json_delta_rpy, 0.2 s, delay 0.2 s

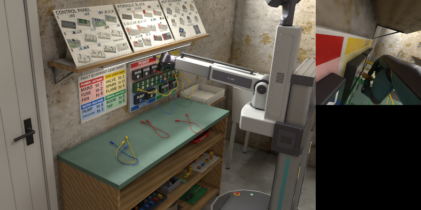R 836 -173 316, 38 -34 -86, -8 -94 34, 0, tips 18 35 105, 19 58 104, 7 33 77, -8 29 70, -17 30 62. Base. Camera -425 2015 1027, 48 -79 -37, -85 -53 2

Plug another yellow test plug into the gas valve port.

{"arm": {"position": {"x": 5.6, "y": -0.2, "z": -0.3}, "thumb": {"thumb_x": 0.5, "thumb_y": 6.3, "thumb_z": -2.5}, "index": {"index_x": 0.9, "index_y": -5.3, "index_z": -3.5}, "middle": {"middle_x": 0.0, "middle_y": -1.1, "middle_z": -2.7}, "ring": {"ring_x": 0.1, "ring_y": -0.9, "ring_z": -2.0}, "little": {"little_x": 1.0, "little_y": 0.0, "little_z": -2.0}}}
